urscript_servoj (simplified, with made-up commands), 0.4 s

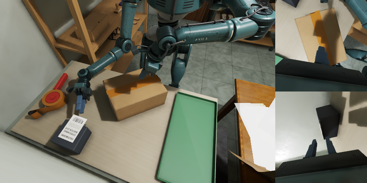R joints 22 3 38 64 78 -52 -4, 623 -365 97, 95 29 -8, -8 -3 -100, 30. L joints 89 11 -95 86 93 -64 -10, 463 -94 222, 4 -37 -93, -99 -10 0, 0. Torso joints 472. Base. Camera 877 -22 682, -57 -13 -81, -20 98 -1
right: servoj([0.3842, 0.0538, 0.6593, 1.1194, 1.3599, -0.9076, -0.0765])
right: rq_move(186)
left: servoj([1.5542, 0.1869, -1.6507, 1.4943, 1.6249, -1.1088, -0.1792])
left: rq_move(255)
set_torso([0.472])
set_base([0.000, 0.000, 0.0000])

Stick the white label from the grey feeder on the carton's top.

right: servoj([0.4506, 0.0728, 0.6584, 0.9969, 1.3749, -0.8883, -0.1427])
left: servoj([1.5537, 0.1866, -1.6506, 1.4932, 1.6253, -1.1088, -0.1801])
left: rq_move(253)
set_base([0.000, 0.000, -0.0002])
